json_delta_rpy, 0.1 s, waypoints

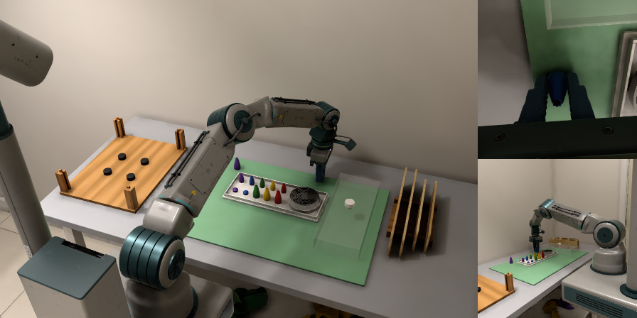R 721 -170 28, 0 0 -100, -100 -6 0, 21. Base. Camera -516 -505 1026, 72 36 -59, 42 -90 -4

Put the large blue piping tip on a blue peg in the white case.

{"arm": {"position": {"x": -4.7, "y": 5.4, "z": 35.9}, "rotation": {"roll": 0.2, "pitch": -0.1, "yaw": -0.2}, "grip": 0.00}}
